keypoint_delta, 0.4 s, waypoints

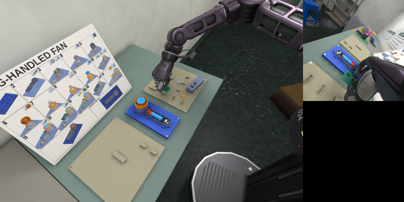R 40 489 442, -1 100 -3, -56 -3 -83, 15, tips 14 20 91, 15 57 92, 6 38 52, -9 36 47, -18 35 43. Base. Camera 561, -2 79 61, 100 2 0

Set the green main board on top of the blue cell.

R474497409489499487505500512t500506498i501493497m500500500r501499501l501499501 B500500500
